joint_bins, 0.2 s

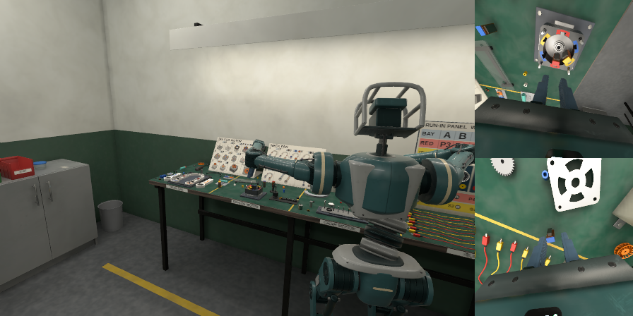R joints 109 43 -121 98 -78 70 -64, 484 -222 72, 1 1 -100, 92 40 2, 30. L joints 97 70 -94 71 -102 87 -106, 494 578 129, 11 23 -97, -96 29 -3, 22. Torso joints 329. Base. Camera -1031 352 611, 95 19 -23, 20 -98 2

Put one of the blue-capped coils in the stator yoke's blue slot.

126 129 124 130 126 125 128 59 128 128 128 128 128 128 128 51 128 128 128 128
